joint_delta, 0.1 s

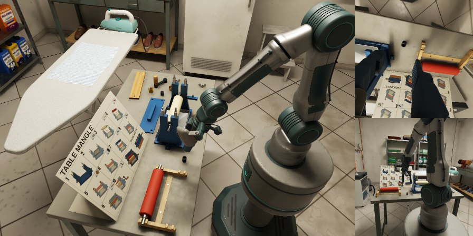R joints -20 5 130 -8 28 34, 449 136 154, 29 4 -96, 12 99 7, 64. Torso joints 86. Base. Camera 392 738 919, 12 -70 -71, -98 -19 2

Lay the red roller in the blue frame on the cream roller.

R451542459477499726501
